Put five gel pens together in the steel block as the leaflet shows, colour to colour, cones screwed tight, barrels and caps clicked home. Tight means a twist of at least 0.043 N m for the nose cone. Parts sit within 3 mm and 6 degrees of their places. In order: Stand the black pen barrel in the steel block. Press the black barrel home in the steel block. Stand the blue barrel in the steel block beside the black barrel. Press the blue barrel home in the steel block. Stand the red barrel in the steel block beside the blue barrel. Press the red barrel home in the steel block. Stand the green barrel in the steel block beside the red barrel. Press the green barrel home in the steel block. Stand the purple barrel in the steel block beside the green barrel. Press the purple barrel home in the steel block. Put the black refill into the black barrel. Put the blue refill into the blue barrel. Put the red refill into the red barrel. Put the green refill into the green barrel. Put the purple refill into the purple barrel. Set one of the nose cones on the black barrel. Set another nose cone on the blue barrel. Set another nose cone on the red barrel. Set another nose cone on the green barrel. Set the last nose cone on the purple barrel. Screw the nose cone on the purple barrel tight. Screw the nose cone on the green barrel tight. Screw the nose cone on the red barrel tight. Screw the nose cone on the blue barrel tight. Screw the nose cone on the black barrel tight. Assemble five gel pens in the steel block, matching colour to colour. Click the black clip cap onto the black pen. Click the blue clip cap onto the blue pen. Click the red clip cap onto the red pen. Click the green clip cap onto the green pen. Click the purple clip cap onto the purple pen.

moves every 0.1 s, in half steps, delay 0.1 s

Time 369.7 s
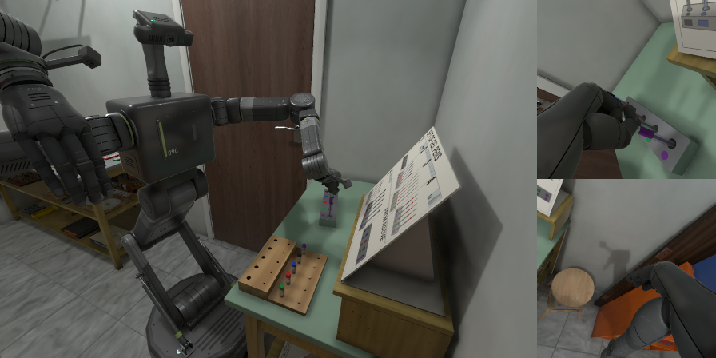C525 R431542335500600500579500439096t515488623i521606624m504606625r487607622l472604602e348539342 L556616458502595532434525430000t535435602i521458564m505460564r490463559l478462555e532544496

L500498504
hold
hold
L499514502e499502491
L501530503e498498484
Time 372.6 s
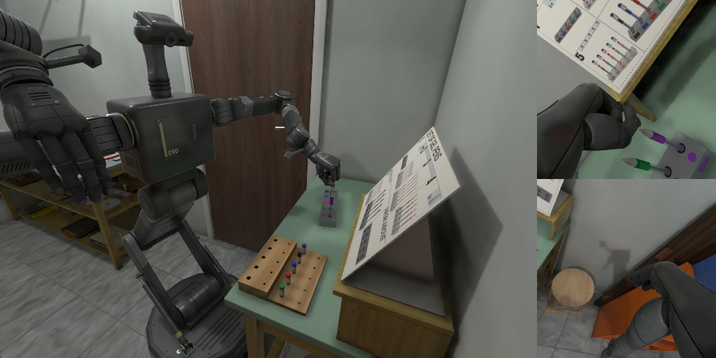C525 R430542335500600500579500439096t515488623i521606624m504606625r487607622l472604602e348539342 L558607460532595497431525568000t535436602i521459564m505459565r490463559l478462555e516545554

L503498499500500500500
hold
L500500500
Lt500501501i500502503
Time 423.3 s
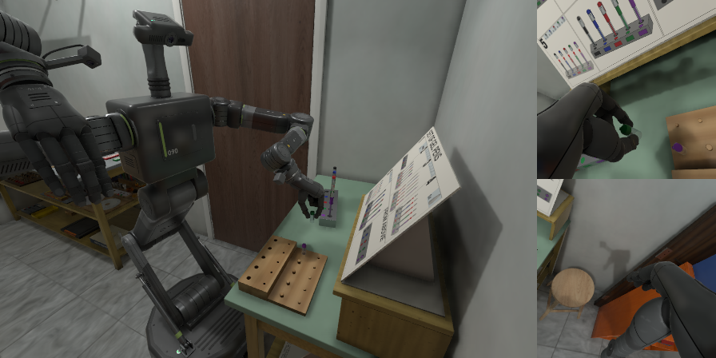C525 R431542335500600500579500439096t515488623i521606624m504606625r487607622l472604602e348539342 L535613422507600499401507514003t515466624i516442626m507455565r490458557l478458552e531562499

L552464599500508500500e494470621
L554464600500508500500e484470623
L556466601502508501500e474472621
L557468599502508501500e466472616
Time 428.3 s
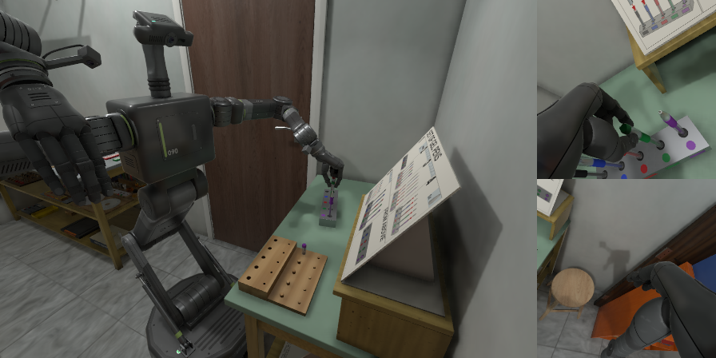C525 R431542335500600500579500439096t515488623i521606624m504606625r487607622l472604602e348539342 L562613471507600498404507528001t516465624i518442626m507455563r490457556l478458551e515552555

Lt501488496i499513495
Lt501488496i501511496
Lt502489496i502510496
Lt501489497
Lt501494499i501505499
Lt500499500i499500500
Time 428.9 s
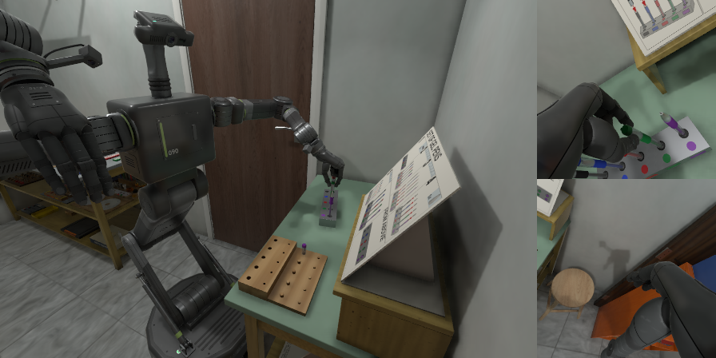C525 R431542335500600500579500439096t515488623i521606624m504606625r487607622l472604602e348539342 L562613471507600498404507528003t515467624i516442626m507455563r490457556l478458551e515552555

Lt500501500i500499500
Lt500501500i500499500
Lt500502500i500498500
Lt500503500i499498500
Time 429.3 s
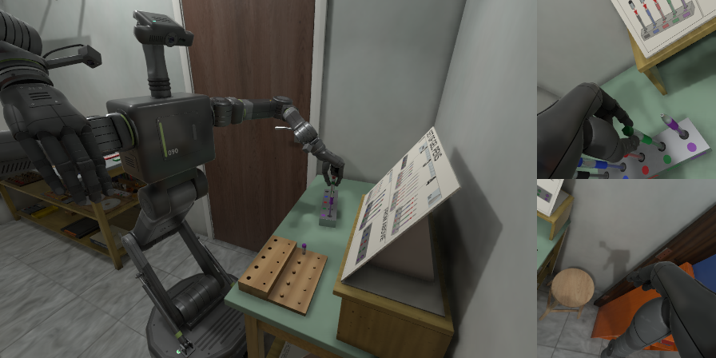C525 R431542335500600500579500439096t515488623i521606624m504606625r487607622l472604602e348539342 L562611471507600498404507528006t515469625i516440626m507455563r490457556l478458551e515551555

Lt500505499i499493499m500501504r500501502l500501503
Lr500502506
Lt500502500i500496500m500501507r500501505l501502506
Li500499500m499500505r500501503l500501503
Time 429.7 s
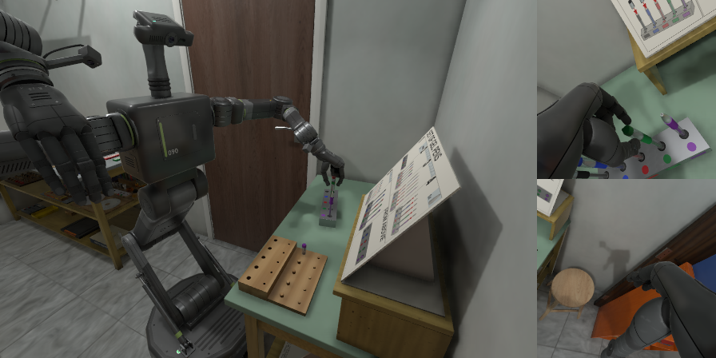C525 R431542335500600500579500439096t515488623i521606624m504606625r487607622l472604602e348539342 L562612471507600498404507528013t515473624i515434625m507456566r490459560l478459554e515551555

L500494500r500500502l500500503
L500482500m500500502r500500502l500500502
L500468500m500500502r500500502
L500456500m500500502r500500502
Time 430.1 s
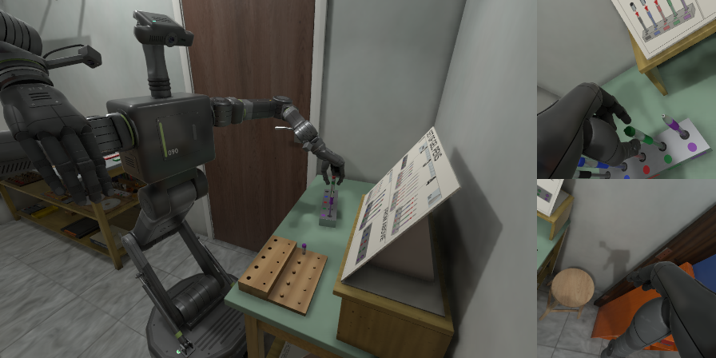C525 R431542335500600500579500439096t515488623i521606624m504606625r487607622l472604602e348539342 L562610471507600498404507528013t515473625i516433625m506457571r490459563l478460558e515551555

L489452491500498500500m500500502r500500502l500500501
L468460472500494500500m500500502
L446478448500492500500m500500502r500501501e531498456
L430500428500488500500r500501501l501501501e544508434
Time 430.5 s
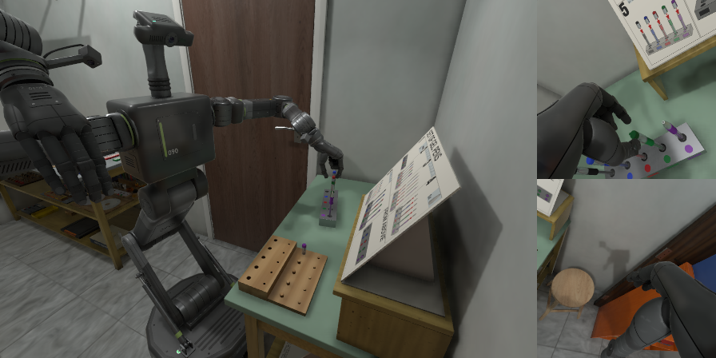C525 R431542336500600500579500439096t515488623i521606624m504606625r487607622l472604602e348539342 L558601468507600498404507525013t515473625i516434625m506457573r490459565l478460559e516550554

L424520417502486501500e553518407
L425532413502486501500e553524392
L433536410500488500500
L439540406500488500500
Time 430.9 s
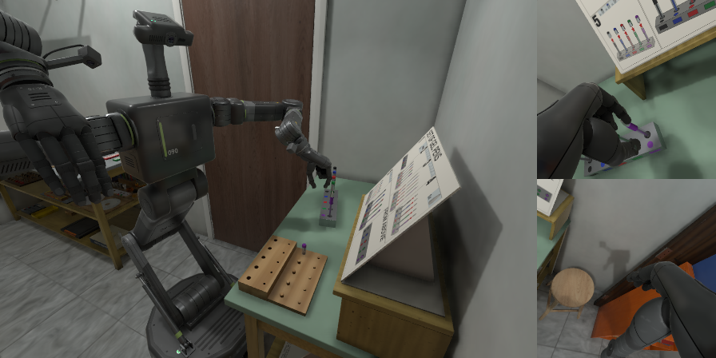C525 R431542335500600500579500439096t515488623i521606624m504606625r487607622l472604602e348539342 L542606449507600499401507516013t515473625i516434625m506457574r490460566l479461560e528554532

L444544404500486500500
L451546402500486500500
L456548402500488500500e500538368
L463550401500488500500e489536373
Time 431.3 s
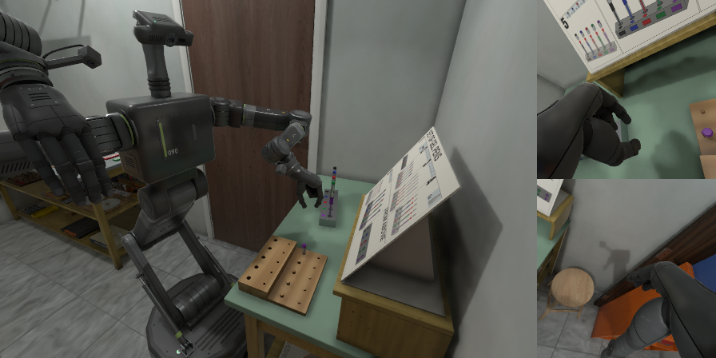C525 R431542335500600500579500439096t515488623i521606624m504606625r487607622l472604602e348539342 L533615432507600499401507507013t515473625i516434625m506457574r490460566l479461560e531561511

L469552407500488500500e480536384
L476554421500488500500e475538408
L483550446500492500500e476532436
L493544475e484524470
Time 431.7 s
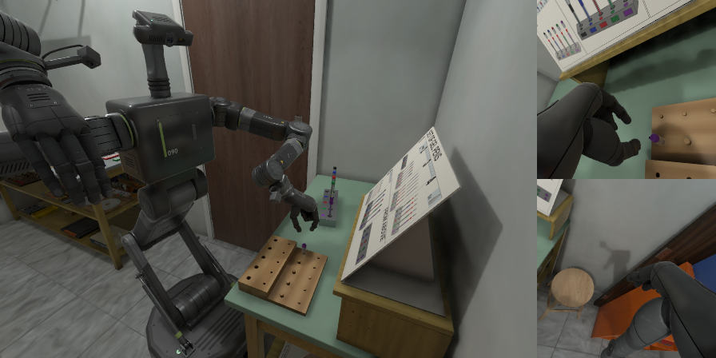C525 R431542335500600500579500439096t515488623i521606624m504606625r487607622l472604602e348539342 L527625414507600501400507499013t515473625i516434625m506457574r490460566l479461560e528568488

L499530497
L500514504497500501500
hold
hold
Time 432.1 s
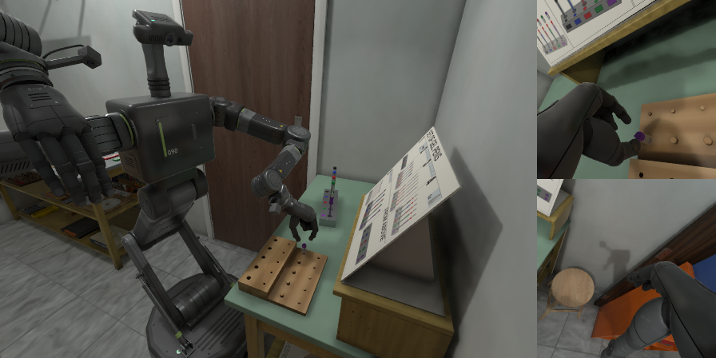C525 R431542335500600500579500439096t515488623i521606624m504606625r487607622l472604602e348539342 L527631412507600500400507498013t515473625i516434625m506457574r490460566l479461560e526572484

hold
hold
hold
hold
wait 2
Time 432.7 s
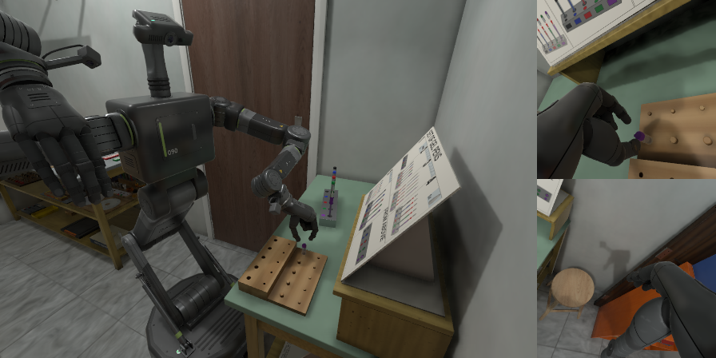C525 R431542335500600500579500439096t515488623i521606624m504606625r487607622l472604602e348539342 L527631412507600500400507498013t515473625i516434625m506457574r490460566l479461560e526572485

L500498504
hold
hold
hold
L500524500
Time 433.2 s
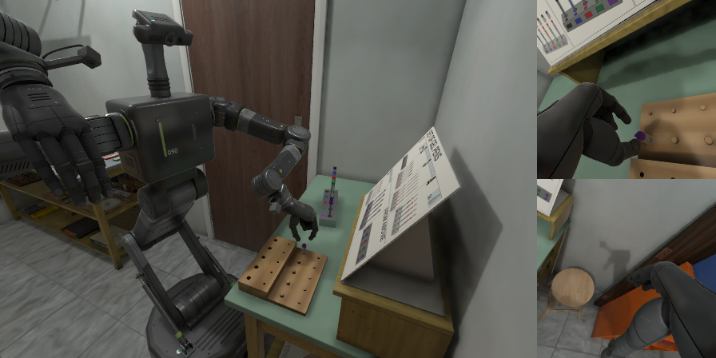C525 R431542335500600500579500439096t515488623i521606624m504606625r487607622l472604602e348539342 L527631412507600500400507498013t515473625i516434625m506457574r490460566l479461560e526572485

L500546500
L499554502
L501538503
L501520503
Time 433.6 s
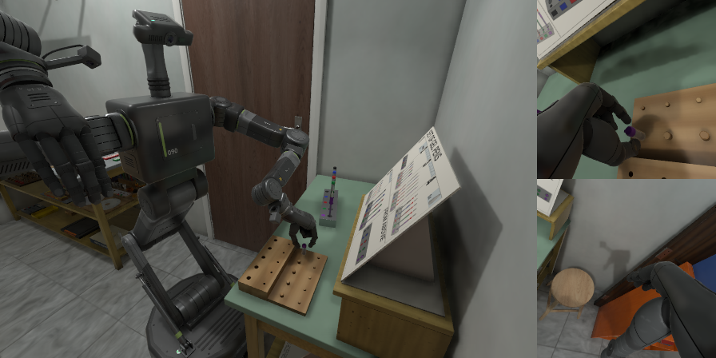C525 R431542335500600500579500439096t515488623i521606624m504606625r487607622l472604602e348539342 L527640412507600500400507498013t515473625i516434625m506457574r490460566l479461560e524577485

hold
L499500502
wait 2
Lt500494500i500504500
hold
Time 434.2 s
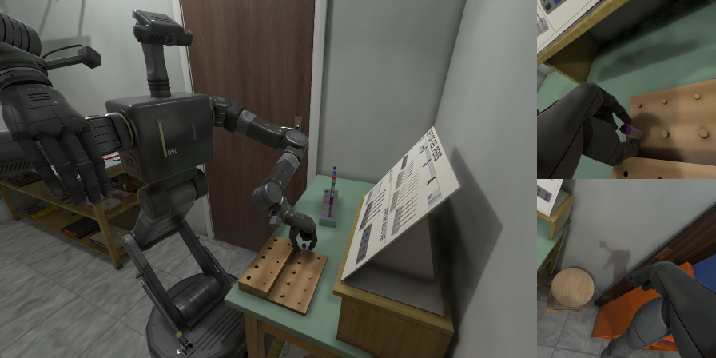C525 R431542335500600500579500439096t515488623i521606624m504606625r487607622l472604602e348539342 L527641412507600500400507498013t515473625i516434625m506457574r490460566l479461560e524577485

Lt500494500i500504500
Lt500495500i500505500
Lt500495500
Lt500495500i500505500
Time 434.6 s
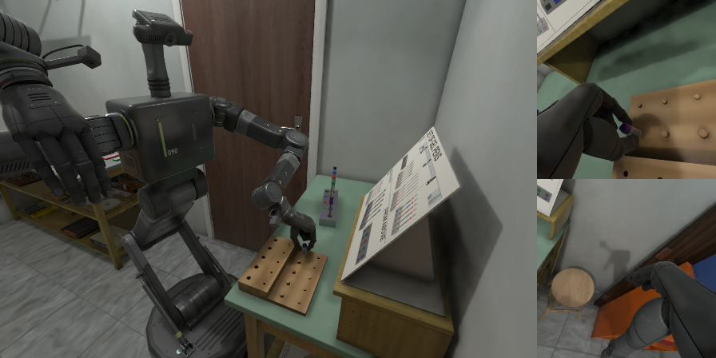C525 R431542335500600500579500439096t515488623i521606624m504606625r487607622l472604602e348539342 L526641412507600500400507498003t515466625i516439626m506457574r490460566l479461560e524577485

Lt500496499i500504499
Lt501493497i501507497m500500497r500500497l500500498
L501492503l501500497
L501478503t501490497i501509498m500500497r500500497
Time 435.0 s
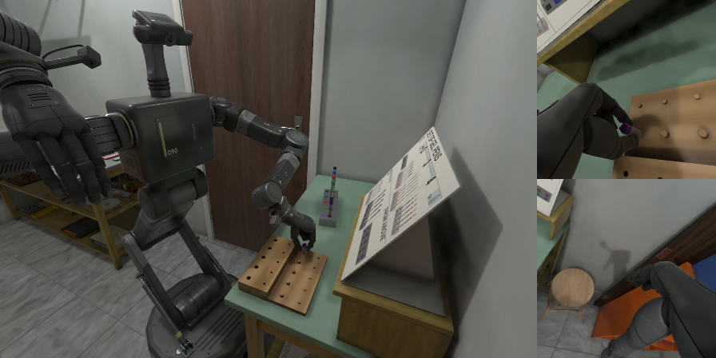C525 R431542335500600500579500439096t515488623i521606624m504606625r487607622l472604602e348539342 L526641412507600500400507498002t515465625i516440625m506457573r490460565l479461559e524577485

L507460509500502500500m500500497r500500497l501500497e513474510
L517446526500506500500m500500497r500500497e521464528
L529438544500510500500e527458554
L539434559500512500500m500500497r500499497l500499498e527456576
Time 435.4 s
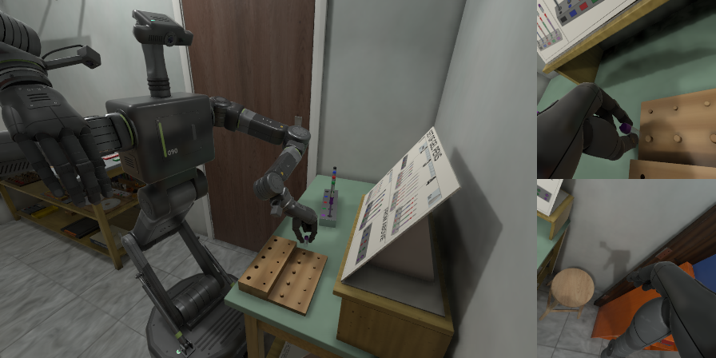C525 R431542335500600501579500439096t515488623i521606624m504606625r487607622l472604602e348539342 L529633415507600500400507501001t515465625i515440626m506457569r491460561l479461555e526573487

L546434568500512500500e524452590
L549434572500512500500e517450596
L548438574500514500500m500499498r499499499l500499499e509454599
L550438574500514500500e501456602
